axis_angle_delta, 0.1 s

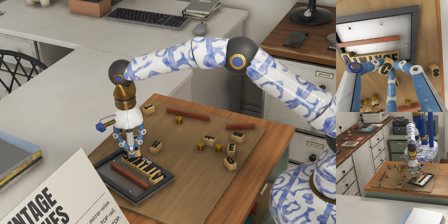R 639 140 72, -1 -1 -100, 62 -78 0, 19, tips 0 -29 146, 10 5 147, -11 5 146. Base. Camera -111 1139 988, 44 -72 -54, -87 -50 -5

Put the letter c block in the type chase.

position: -0.9 6.0 0.0; rotation: 0.01 0.02 1.00 21.4; gripper: 0.4; thumb: 0.0 0.5 -0.2; index: -0.1 -0.4 -0.1; middle: 0.0 -0.3 -0.1
base: 0.0 0.0 0.0
